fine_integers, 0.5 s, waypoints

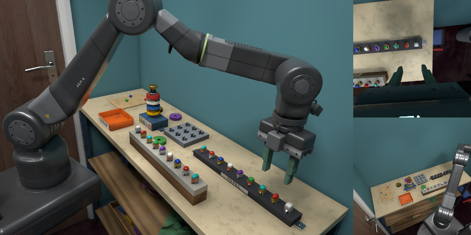R 338 -592 155, 0 -1 -100, -26 -97 1, 50. Base. Camera -222 -729 541, 71 56 -43, 63 -78 3
33808,-59214,15479,31085,-4108,23,4973,0,0,0

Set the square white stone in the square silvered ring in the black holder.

32613,-58358,17900,31118,-4122,-32,4973,-6,-9,0
